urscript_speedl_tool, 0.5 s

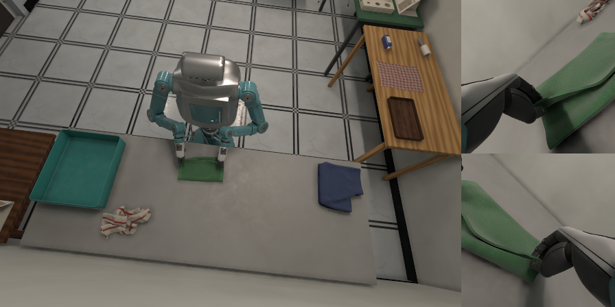R -231 1340 511, 2 99 -14, -6 -14 -99, 1, tips 16 42 122, 21 58 124, 4 58 124. L 13 1347 491, -6 98 -20, 6 20 98, 1, tips 16 -41 122, 21 -57 125, 4 -57 124. Base. Camera 2195, 6 92 38, 100 -6 0

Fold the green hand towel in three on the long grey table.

speedl(in_tool([0.000, -0.003, 0.027, 0.10, -0.04, 0.02]), a=5) # right
rq_move(255) # right
set_thumb([0.000, 0.000, 0.000]) # right
set_index([0.000, 0.000, 0.000]) # right
set_middle([0.000, 0.000, 0.000]) # right
speedl(in_tool([0.000, 0.000, 0.000, 0.00, 0.00, 0.00]), a=5) # left
rq_move(255) # left
set_thumb([0.000, 0.000, 0.000]) # left
set_index([0.000, 0.000, 0.000]) # left
set_middle([0.000, 0.000, 0.000]) # left
set_base([0.000, 0.000, 0.000])
